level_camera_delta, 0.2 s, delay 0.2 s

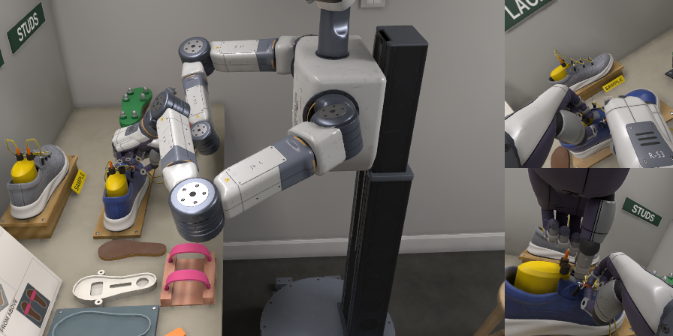R -338 764 1179, -62 77 -17, -76 -54 36, 0, tips 17 37 106, 19 53 108, 7 45 63, -10 43 56, -22 41 51. L -326 715 1146, -13 97 20, 99 14 -3, 4, tips 15 -33 124, 16 -60 126, 6 -44 74, -10 -40 66, -22 -39 59. Base. Camera 870, -1 54 84, 100 1 0

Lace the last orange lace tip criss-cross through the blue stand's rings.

R499500495485484502501t502508496i502491495m500499500r500500500l501499501 L498515506488496501501t500501500i500500500m500500500r500500500l500500500 B500500500
